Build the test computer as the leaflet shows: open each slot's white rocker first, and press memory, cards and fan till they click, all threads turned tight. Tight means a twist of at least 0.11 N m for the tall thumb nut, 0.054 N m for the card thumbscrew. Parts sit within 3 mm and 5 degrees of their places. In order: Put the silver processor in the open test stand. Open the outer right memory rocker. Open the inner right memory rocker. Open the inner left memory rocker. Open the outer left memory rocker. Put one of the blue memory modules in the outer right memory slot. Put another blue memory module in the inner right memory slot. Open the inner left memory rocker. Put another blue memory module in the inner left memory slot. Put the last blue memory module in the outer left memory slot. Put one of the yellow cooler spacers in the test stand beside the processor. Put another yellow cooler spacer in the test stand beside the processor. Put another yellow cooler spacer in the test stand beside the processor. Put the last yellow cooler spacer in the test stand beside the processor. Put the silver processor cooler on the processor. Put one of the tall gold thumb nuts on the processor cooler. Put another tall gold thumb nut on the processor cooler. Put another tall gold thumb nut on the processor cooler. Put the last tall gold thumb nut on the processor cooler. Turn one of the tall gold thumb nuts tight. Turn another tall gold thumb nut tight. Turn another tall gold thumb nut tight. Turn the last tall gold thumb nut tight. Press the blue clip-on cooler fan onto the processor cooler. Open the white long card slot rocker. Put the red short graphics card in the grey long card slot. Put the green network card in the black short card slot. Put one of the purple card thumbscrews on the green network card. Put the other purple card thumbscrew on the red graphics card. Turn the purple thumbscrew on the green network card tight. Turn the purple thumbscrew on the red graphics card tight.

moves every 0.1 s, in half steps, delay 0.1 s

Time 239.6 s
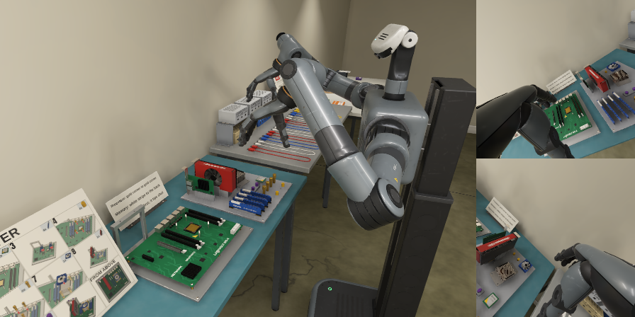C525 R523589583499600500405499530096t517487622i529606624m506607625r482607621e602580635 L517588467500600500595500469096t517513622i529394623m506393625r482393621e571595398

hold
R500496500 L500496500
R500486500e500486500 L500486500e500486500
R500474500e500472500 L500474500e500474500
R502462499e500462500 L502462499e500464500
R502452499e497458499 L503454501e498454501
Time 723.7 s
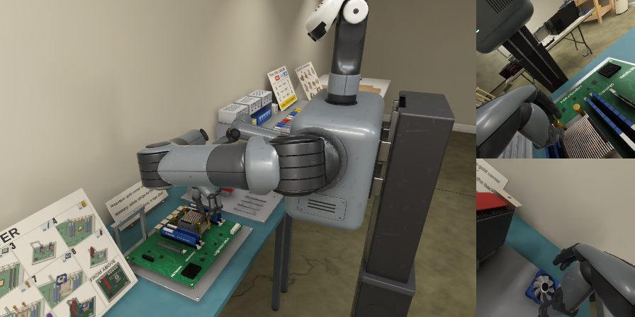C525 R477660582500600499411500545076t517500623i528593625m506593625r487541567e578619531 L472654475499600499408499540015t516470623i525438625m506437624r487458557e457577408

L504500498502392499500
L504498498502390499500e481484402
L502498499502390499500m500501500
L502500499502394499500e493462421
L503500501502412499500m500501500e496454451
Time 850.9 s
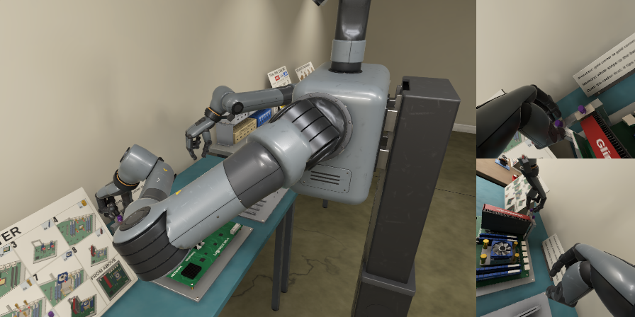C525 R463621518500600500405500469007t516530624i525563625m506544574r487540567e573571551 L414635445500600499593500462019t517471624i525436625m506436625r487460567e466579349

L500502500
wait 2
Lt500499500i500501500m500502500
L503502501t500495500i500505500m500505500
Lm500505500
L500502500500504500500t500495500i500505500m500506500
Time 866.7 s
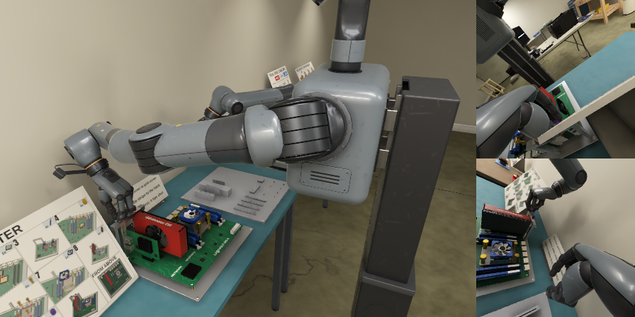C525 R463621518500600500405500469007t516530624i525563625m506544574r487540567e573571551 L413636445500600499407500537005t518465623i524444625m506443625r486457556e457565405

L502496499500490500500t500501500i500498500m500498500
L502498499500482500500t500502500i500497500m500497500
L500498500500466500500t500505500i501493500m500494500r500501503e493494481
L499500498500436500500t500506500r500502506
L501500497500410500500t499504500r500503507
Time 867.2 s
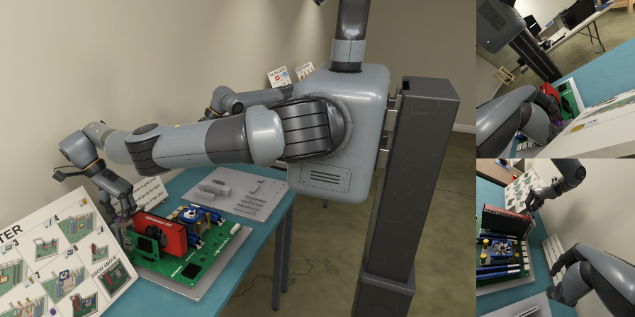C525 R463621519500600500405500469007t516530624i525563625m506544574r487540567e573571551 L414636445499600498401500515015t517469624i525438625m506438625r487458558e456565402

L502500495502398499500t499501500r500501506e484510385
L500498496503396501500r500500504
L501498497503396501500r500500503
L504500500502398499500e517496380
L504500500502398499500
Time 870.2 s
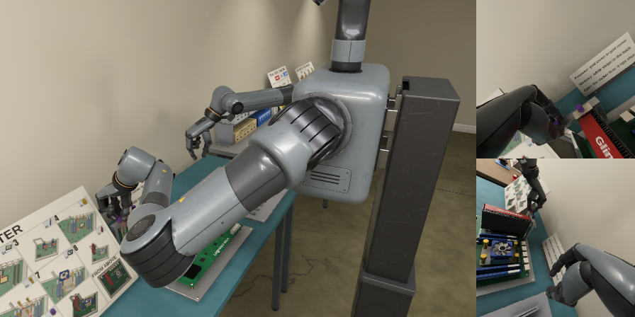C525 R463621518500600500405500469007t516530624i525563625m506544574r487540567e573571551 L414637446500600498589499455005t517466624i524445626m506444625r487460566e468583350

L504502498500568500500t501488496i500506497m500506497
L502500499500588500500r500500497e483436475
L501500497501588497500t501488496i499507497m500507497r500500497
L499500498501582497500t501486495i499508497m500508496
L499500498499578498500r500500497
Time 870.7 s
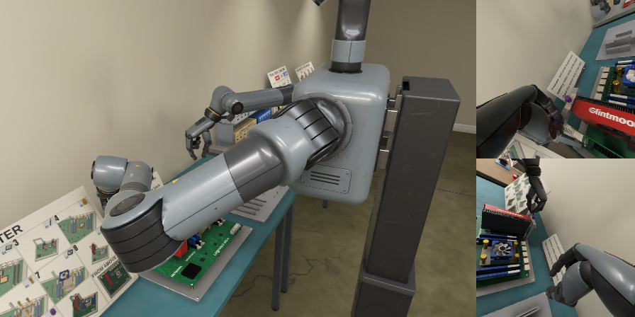C525 R463621518500600500405500469007t516530624i525563625m506544574r487540567e573571551 L415637445500600498541498409003t517464623i524444625m506444625r487460562e465571345

L498500496500578500500
L499500498500582500500r500499497
L499500498499590498500
L497500499499598498500
L498500501499602498500r500499499
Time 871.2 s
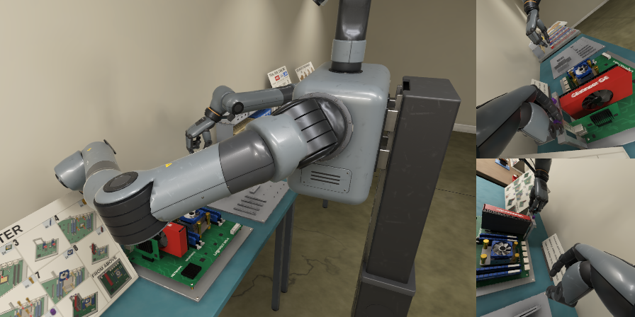C525 R463621518500600500405500469007t516530624i525563625m506544574r487540567e573571551 L414637445499600499464499407003t517463623i524444625m506444625r487459558e459568355

L498498501499604498500e475496617
L500500500497604499500
L500500500497604499500e492482629
L500498500497604499500
L500498500496600502500
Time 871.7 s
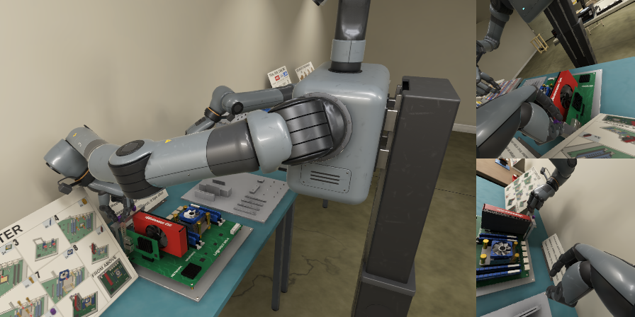C525 R463621518500600500405500469007t516530624i525563625m506544574r487540567e573571551 L414637445500600500403500478003t518463623i524444625m506444624r487458557e454567385

L501498502496588502500
L501498502496570500500
L500498500497540499500t499486495m500507497r500499499
L500496500498514501500
hold
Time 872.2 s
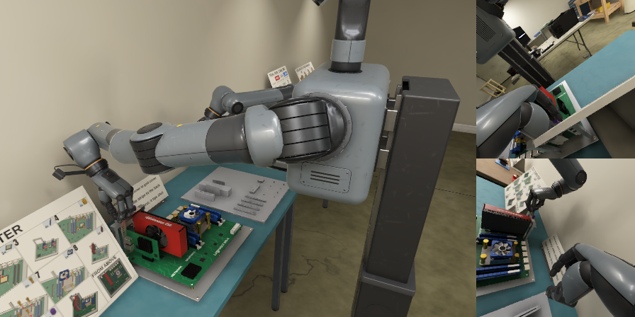C525 R463621518500600500405500469007t516530624i525563625m506544574r487540567e573571551 L413636445500600499407501538003t517464623i524444625m506444624r486457557e457566405

L502498499t499491497i500506498m500505498
hold
Lt499491497
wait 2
L502496499
hold
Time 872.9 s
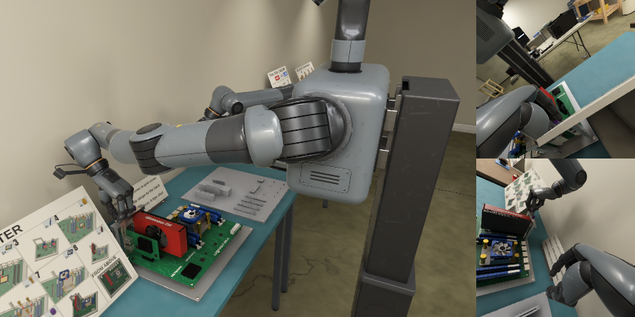C525 R463621518500600500405500469007t516530624i525563625m506544574r487540567e573571551 L413636445500600499407500538003t517464623i524444625m506444625r486457556e457566405

hold
L502496499500498500500t499492498i500504499m500504499
L502496499500496500500t500498500i500501500m500501500
L502496499500494500500t500501500i500499500m500499500
L502496499500490500500i500498500m500498500
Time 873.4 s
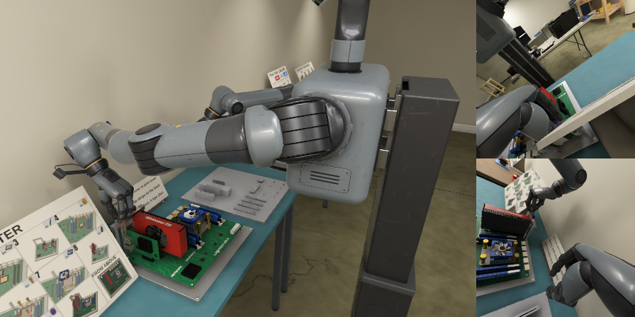C525 R463621518500600500405500469007t516530624i525563625m506544574r487540567e573571551 L414636445500600499407500536005t517466624i524444625m506444625r486457556e457566404

L500496500500484500500t500501499m500498499
L500498500500472500500t500502500i500497500m500498500e496494482
L501500497500442500500t500506500i501493500m500493500r500501502
L501500497501412502500t500506500r500502506
L501500497501400502500t500503500r500503507e486508389
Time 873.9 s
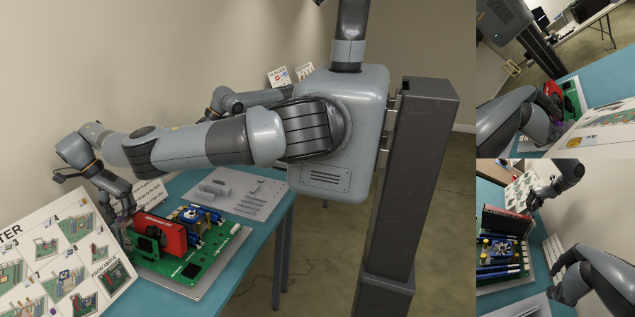C525 R463621519500600500405500469007t516530624i525563625m506544574r487540567e573571551 L414636445499600498400499501015t517470624i525438625m506438625r487458557e455565399

L503498496502398499500r500502506
L504500498504396498500t500499500r500500505
L502500499503396501500e515502379
L503498501503398501500r500500502
L503500501503398501500
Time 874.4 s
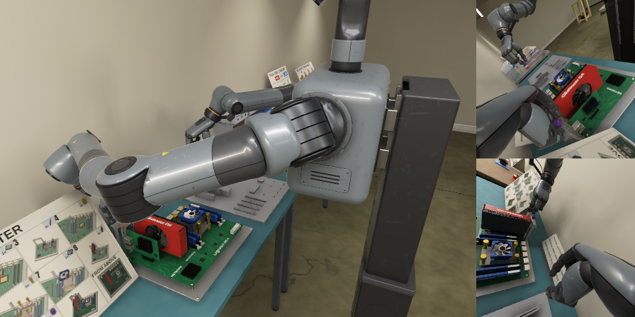C525 R463621518500600500405500469007t516530624i525563625m506544574r487540567e573571551 L414636444499600497442497418020t517471624i525435625m506435625r487459566e455567368

L503500501503406501500e523478420
L502500499503416501500
L503500501503422501500
L504500503503424501500e525520464
L503500505503424501500e533564473
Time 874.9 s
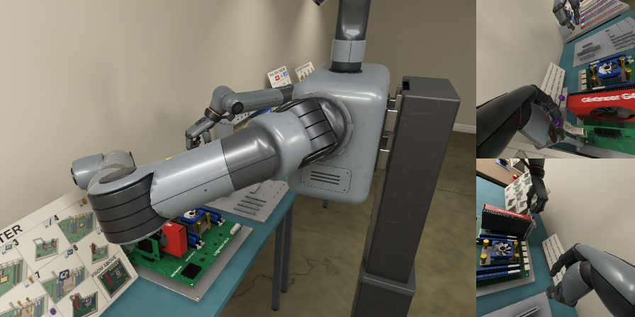C525 R463621518500600500405500469007t516530624i525563625m506544574r487540567e573571551 L414636444500600497521497402020t517471624i525435625m506435625r487460567e460562348

L502500504501416502500e539590488
L501500502501406502500
L498498501502408504500
L497498504500418504500
L499500503499446503500
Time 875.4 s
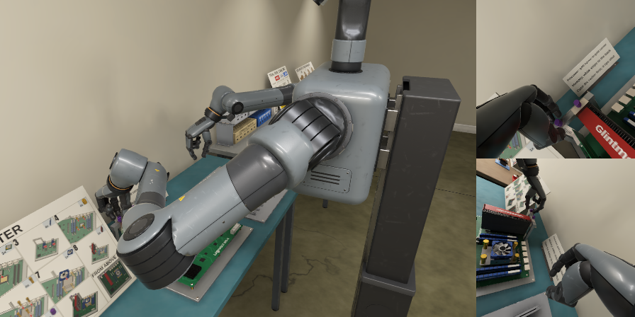C525 R463621518500600500405500469007t516530624i525563625m506544574r487540567e573571551 L415636445501600499585499448020t517471624i525435625m506435625r487460566e468581347

L498500501499478503500
L500500500
hold
hold
hold
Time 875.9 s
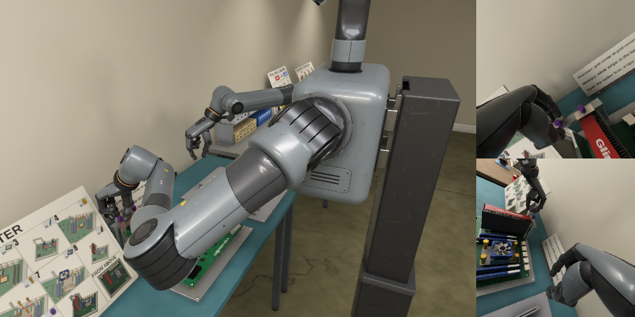C525 R463621518500600500405500469007t516530624i525563625m506544574r487540567e573571551 L415636445500600499593500463020t517471624i525435625m506435625r487460567e469585351

hold
L501502502
L500502500
hold
hold
hold
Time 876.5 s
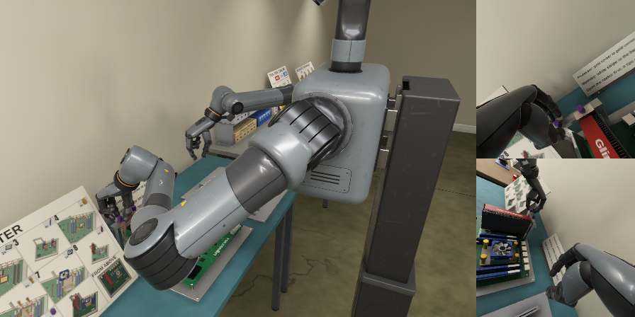C525 R463621518500600500405500469007t516530624i525563625m506544574r487540567e573571551 L415636445500600499593500462020t517471624i525435625m506435625r487460567e469585351

Lt500496500i500505499m500505499
L501502502t500495500i499506499m500506499
L501502502500502500500t500495500m500506500
L500502500500504500500t500496500i500504500m500505500
L500500500500506500500t500496500i500503500m500505500
L500500500500510500500t500498500i500504501m500501500
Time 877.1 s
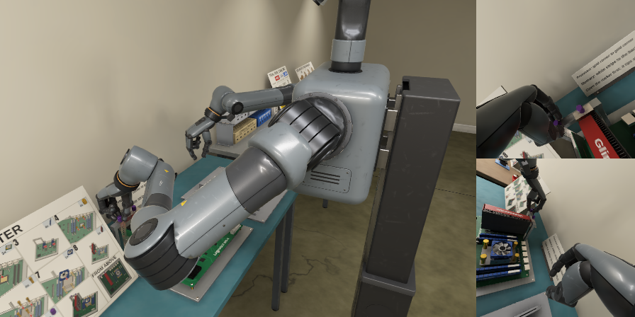C525 R463621518500600500405500469007t516530624i525563625m506544574r487540567e573571551 L415637446500600499592500461008t517466624i525441624m506442625r487460567e469585351

L502500499500518500500t500501500i500504501
L502500499500528500500t500497499i500501500m500503499
L501502497499558498500t501490498i500503498m500506498r500500498
L501502497499586498500t502485496i500505497m500508497r500500497
L501500497502592499500t501487496
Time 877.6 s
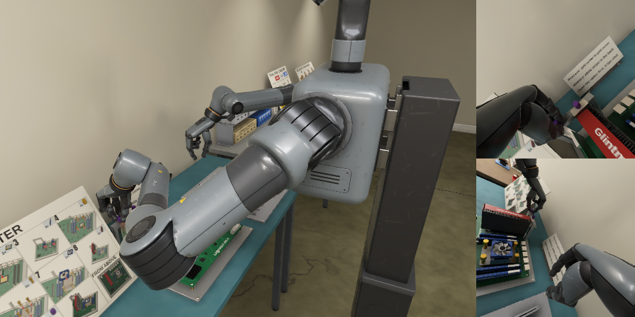C525 R463621518500600500405500469007t516530624i525563625m506544574r487540567e573571551 L415637446500600498578499437005t517465624i524444625m506443625r487460566e468581347

L499500498502586499500t501487495i500506497m500508496r500500497
L499500498499582498500t500486495i499507497m500509496r500500497
L497500499499582498500
L497500499499584498500r500500497
L497498499501590497500m500508496
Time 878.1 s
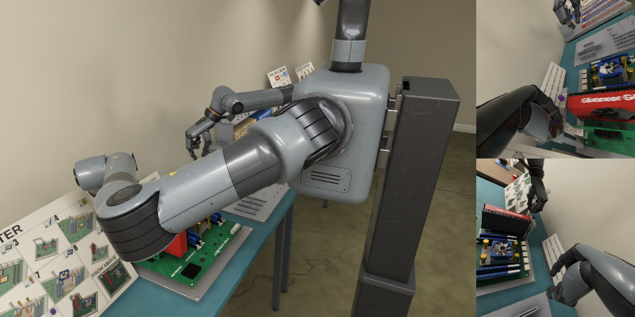C525 R463621518500600500405500469007t516530624i525563625m506544574r487540567e573571551 L415637445500600498508498400003t518463623i524444624m506444625r487460561e462569349

L497498499501598497500
L498498501499602498500r500499498
L498498501500604500500
L498498501500604500500
L501498502497604499500r500499499
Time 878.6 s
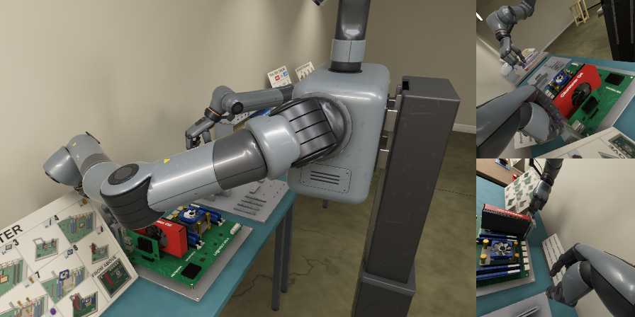C525 R463621518500600500405500469007t516530624i525563625m506544574r487540567e573571551 L414637444500600499426499433002t518463623i524444624m506444625r487459558e455571372

L501498502497604499500
L501498502497602499500
L501496502498590501500e513480590
L501496502498574501500
L503496501496544502500t498486495r500499499
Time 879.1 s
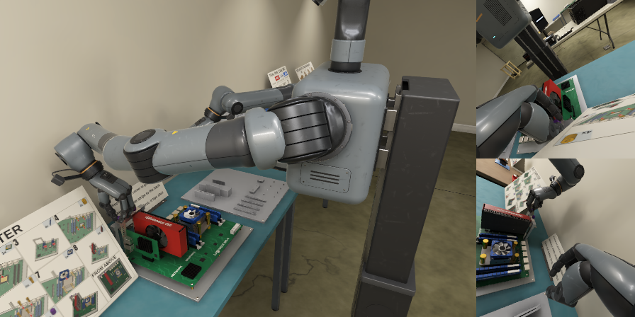C525 R463621519500600500405500469007t516530624i525563625m506544574r487540567e573571551 L413636445500600500402500519003t518463623i524444624m506444625r487458557e456567401

hold
hold
hold
L502496499500498500500t499489496i500504498m500506497
L502496499500496500500t500496499i500501500m500502499
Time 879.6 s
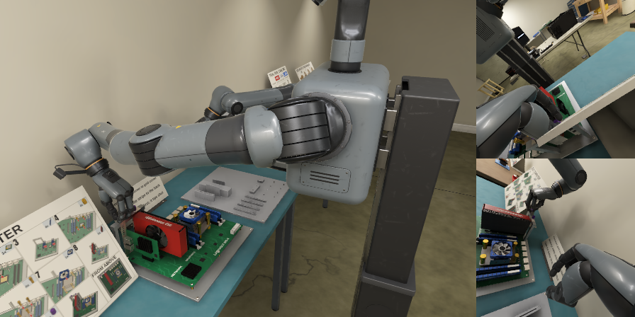C525 R463621518500600500405500469007t516530624i525563625m506544574r487540567e573571551 L413636445500600499407500538003t517463623i524444624m506444625r486457556e457566405

L502496499500494500500t500501500i500499500m500499500
L502496499500490500500t500501500i500499500m500499500
L502496499500484500500t500501500i500498500m500498500
L502496499500472500500t500502500i500498500m500498500
L502500499500442500500t500505500i501494500m500493500r500501502
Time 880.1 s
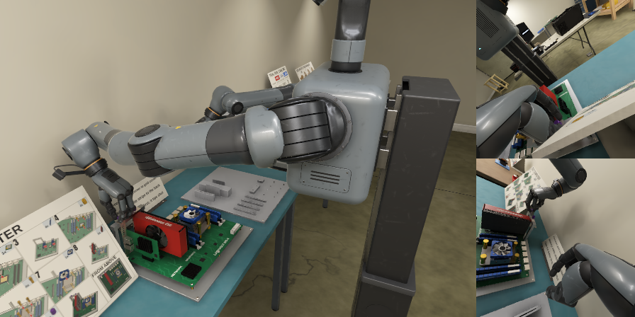C525 R463621518500600500405500469007t516530624i525563625m506544574r487540567e573571551 L414636445500600499405500530007t517466624i525442624m506442625r486457556e457566403

L501502497500412500500t500506499r500501505
L500500496500400500500t499504499r500503507e488512393
L501498497502398499500r500502506
L502500499502396499500r500501505
L502500499503396501500e516506377
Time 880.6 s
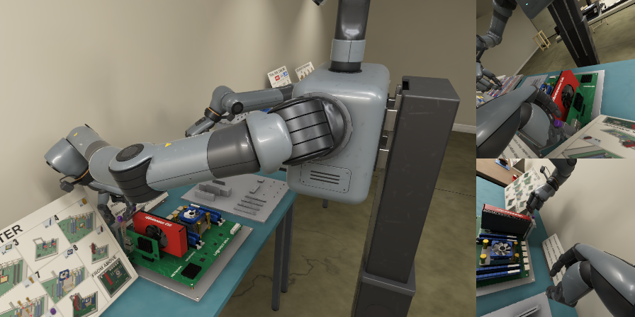C525 R463621518500600500405500469007t516530624i525563625m506544574r487540567e573571551 L414636445500600498411499455019t517472623i525436624m506435625r487460563e454569381

L503500501503398501500t500500501r500500502
L504500500502398499500
L502500499503404501500r500500501
L502500499501412502500
L503502501501414502500e530510448
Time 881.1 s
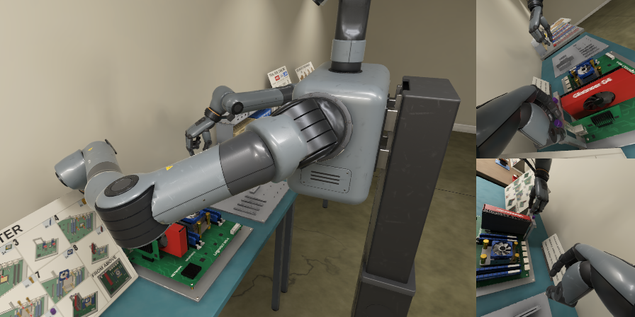C525 R463621518500600500405500469007t516530624i525563625m506544574r487540567e573571551 L414636445500600497485497401020t517472624i525436624m506435625r487460566e460569353

L504502505503416501500e540554463
L504500505504414503500e547584482
L501500502501406502500
L498500501501402502500
L499500503500412504500
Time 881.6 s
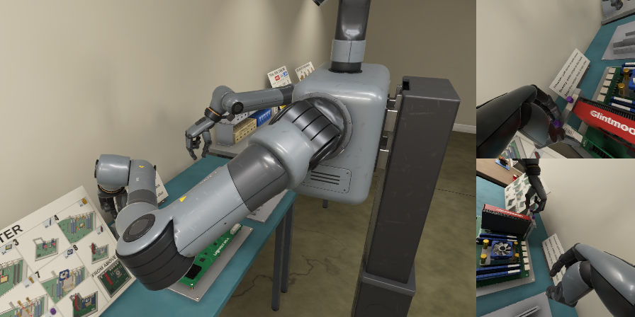C525 R463621518500600500405500469007t516530624i525563625m506544574r487540567e573571551 L415636445501600498563498422019t517472624i525436624m506435625r487460567e469582346

L499500503500430504500
L499500503499462503500
hold
hold
hold
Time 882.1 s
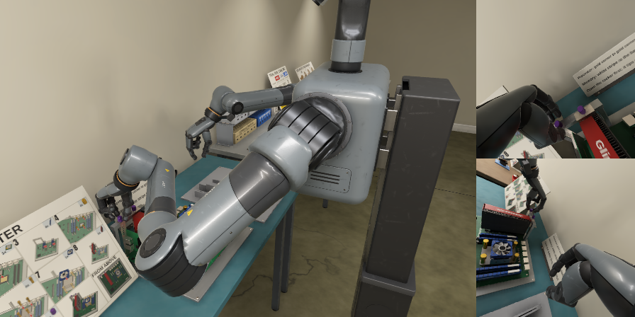C525 R463621519500600500405500469007t516530624i525563625m506544574r487540567e573571551 L414636446500600499593500463019t517472624i525436624m506435625r487460567e472591352

hold
L501502502t500495500i500503501m500505500
Lt500494500i500504501m500506500
L502502499500502500500t500494500i500505500m500506500
L502502499500504500500t500494499i499507499m500506499
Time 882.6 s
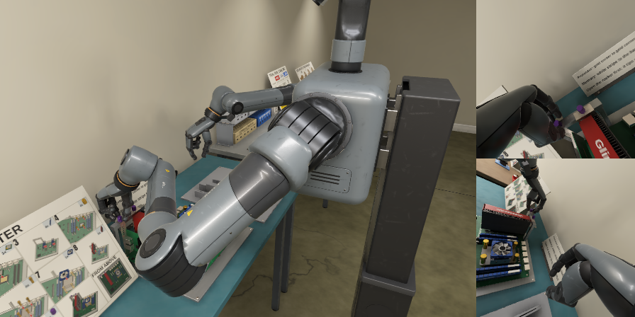C525 R463621518500600500405500469007t516530624i525563625m506544574r487540567e573571551 L415636446500600499593500462013t517468624i525438625m506439625r487460567e472591352

L500502500500506500500t500494500i499507500m500506500
L500500500500510500500t500499500m500501500
L500500500500518500500t501494498i500502499m500502498
L502502499500528500500t502488495i500504497m500505496r500500497
L501502497499558498500
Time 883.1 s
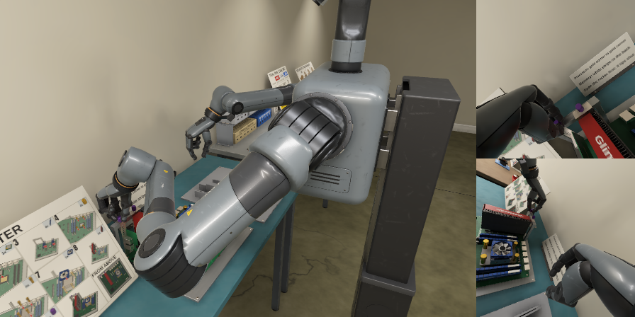C525 R463621518500600500405500469007t516530624i525563625m506544574r487540567e573571551 L415637446500600499589500454005t517465624i524444626m506443625r487460567e472590351

L501500497499586498500m500505498r500500497
L499498498502594499500t500490497i500505498r500500497
L499500498502592499500t500488496i500506497m500507497r500500497
L499500498499590498500t500487495i499507497r500500497
L497500499499588498500t500486495m500507497r500500497
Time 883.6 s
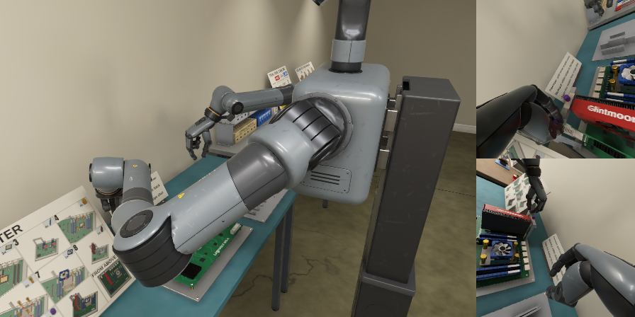C525 R463621518500600500405500469007t516530624i525563625m506544574r487540567e573571551 L415637445500600498536498407003t518463623i524443624m506443624r487460562e467577346

L497498499501592497500
L497498499501598497500r500499497
L498498501499602498500
L500498500500604500500
L501498502500604500500r500499499
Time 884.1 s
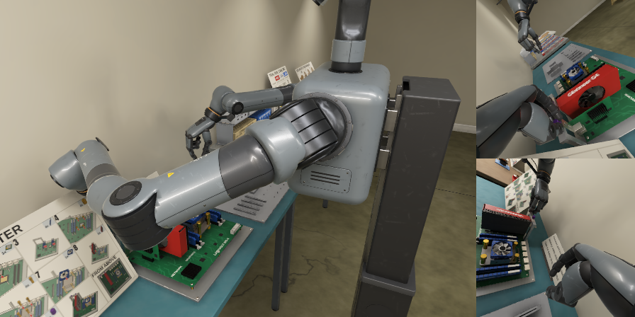C525 R463621518500600500405500469007t516530624i525563625m506544574r487540567e573571551 L414637444500600499450499413003t518463623i524443624m506443624r487459558e459574362

L501498502497604499500
L501498502497604499500
L501498502497604499500
L501496502496598500500
L503496501496584502500
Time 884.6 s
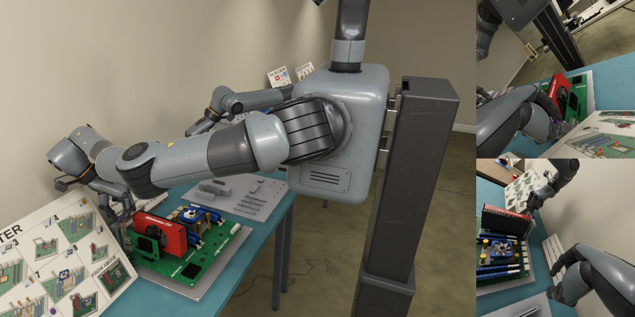C525 R463621518500600500405500469007t516530624i525563625m506544574r487540567e573571551 L414637445500600500400500493003t517463623i524443624m506443624r487458557e456570394

L503496501498562501500
L503496501497532499500
hold
hold
L504496498498498501500t499489497i500505499m500506498r500499500
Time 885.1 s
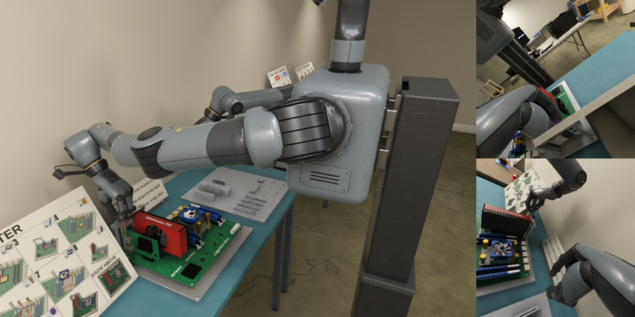C525 R463621518500600500405500469007t516530624i525563625m506544574r487540567e573571551 L413637445500600499407501538003t517463623i524443624m506443624r487458557e458568406

L504496498498496501500t500496499i500502499m500502499
L502496499498494501500t500500499i500499500m500499500r500501500
L503496501500490500500t500501500i500498500r500501500
L502496499500482500500t500501500i500498500m500498500
L502496499500472500500t500501500i500497500m500497500e491496478
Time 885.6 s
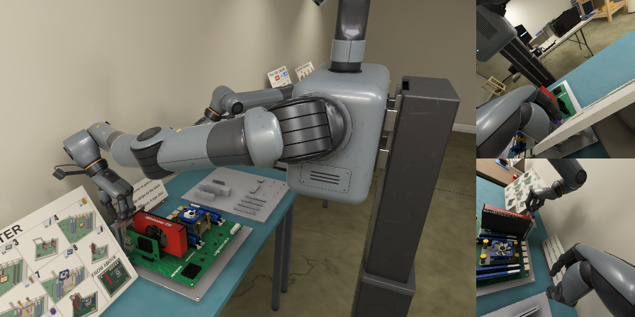C525 R463621518500600500405500469007t516530624i525563625m506544574r487540567e573571551 L414636445500600499406500533007t517465623i524442624m506442625r487458557e458568404

L502498499500442500500t500504500i500495500m500494500r500500501
L501500497501414502500t500504499r500501505
L500500496500400500500t500504500i500496501r500501507
L500500496502396499500r500502506e500520382
L502500499503396501500m500499500r500500505
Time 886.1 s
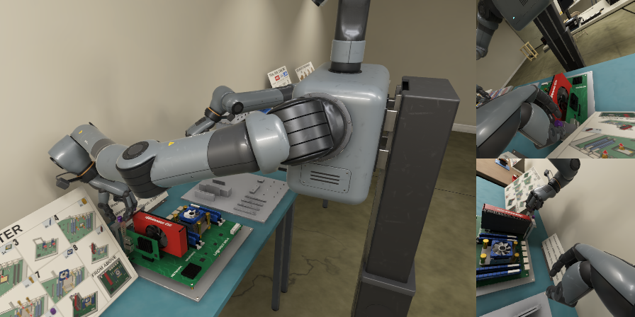C525 R463621519500600500405500469007t516530624i525563625m506544574r487540567e573571551 L414636445499600498404499473017t517470623i525437624m506436624r487459561e455571388

L504498500503398501500r500500503
L504500500502398499500
L502500499502398499500r500500501
L500500500503400501500e530494412
L500500500501404502500e532498429
